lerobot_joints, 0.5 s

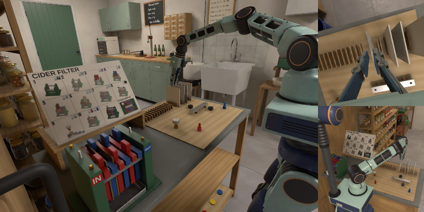R joints 40 68 54 60 -53 57 6, 734 -176 187, 29 1 -96, 4 -100 0, 14. Torso joints 445. Base. Camera -2 723 486, 65 -66 -38, -72 -69 -4
{"j1.pos": 39.8, "j2.pos": 68.2, "j3.pos": 54.2, "j4.pos": 60.0, "j5.pos": -53.4, "j6.pos": 56.7, "j7.pos": 6.1, "grip.pos": 10, "t1.pos": 444.8, "forward.pos": 0.0, "left.pos": 0.0, "turn_left.pos": 0.0}

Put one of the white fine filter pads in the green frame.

{"j1.pos": 39.2, "j2.pos": 70.0, "j3.pos": 52.3, "j4.pos": 60.8, "j5.pos": -54.4, "j6.pos": 53.4, "j7.pos": 7.1, "grip.pos": 11, "t1.pos": 444.8, "forward.pos": 0.0, "left.pos": 0.0, "turn_left.pos": 0.0}
